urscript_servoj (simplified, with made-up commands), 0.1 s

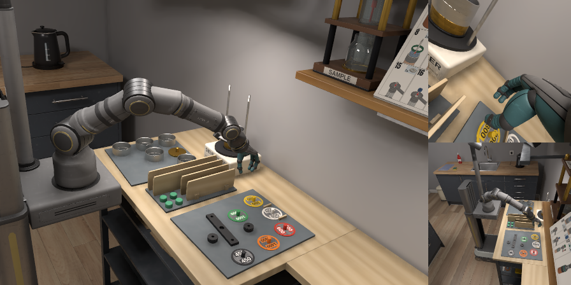R joints 49 48 34 78 -14 26 -20, 600 -209 947, 0 1 -100, 100 -3 0, 32, tips 13 17 104, 20 61 105, 6 62 105. Torso joints 580. Base. Camera -255 -1155 1663, 54 72 -44, 82 -56 8
servoj([0.8567, 0.8424, 0.5893, 1.3620, -0.2505, 0.4563, -0.3448])
rq_move(155)
set_thumb([0.013, 0.017, 0.104])
set_index([0.020, 0.061, 0.105])
set_middle([0.006, 0.062, 0.105])
set_torso([0.580])
set_base([0.000, 0.000, 0.0000])

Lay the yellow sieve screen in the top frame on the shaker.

servoj([0.9155, 1.0128, 0.6001, 1.2003, -0.2589, 0.4745, -0.4684])
rq_move(156)
